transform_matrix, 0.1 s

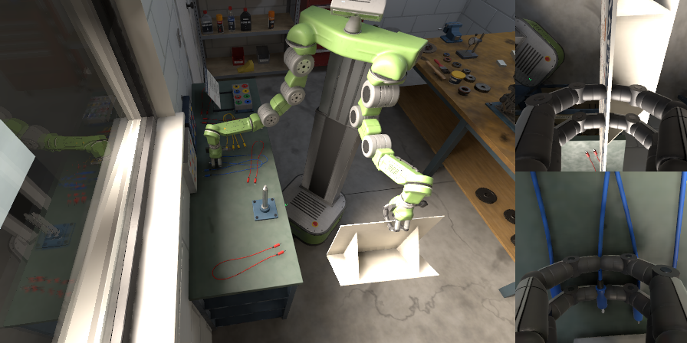R 466 -434 3, 1 -1 -100, 73 69 0, 0, tips 18 -6 129, 18 5 130, -18 10 128, -18 -11 128. L 366 493 241, 0 1 -100, 70 72 1, 0, tips 18 13 130, 18 -2 129, -18 -2 129, -18 13 130. Base. Camera 1126 437 1250, -48 -41 -78, -64 77 -1
right matrix: -0.688 0.726 0.011 0.466 0.726 0.688 -0.009 -0.434 -0.014 0.002 -1.000 0.003; gripper: 0.000; thumb: 0.018 -0.006 0.129; index: 0.018 0.005 0.130; middle: -0.018 0.010 0.128; ring: -0.018 -0.011 0.128
left matrix: -0.716 0.699 0.003 0.366 0.699 0.716 0.007 0.493 0.002 0.007 -1.000 0.241; gripper: 0.000; thumb: 0.018 0.013 0.130; index: 0.018 -0.002 0.129; middle: -0.018 -0.002 0.129; ring: -0.018 0.013 0.130
base: 0.000 0.000 0.000

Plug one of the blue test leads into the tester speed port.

right matrix: -0.692 0.720 0.062 0.466 0.717 0.694 -0.056 -0.430 -0.083 0.005 -0.997 0.026; thumb: 0.018 0.013 0.113; index: 0.018 -0.024 0.103; middle: -0.018 -0.019 0.105; ring: -0.018 0.019 0.105
left matrix: -0.716 0.699 0.006 0.366 0.699 0.715 0.008 0.493 0.001 0.010 -1.000 0.241; thumb: 0.018 0.003 0.124; index: 0.018 0.016 0.112; middle: -0.018 0.015 0.114; ring: -0.018 -0.004 0.120
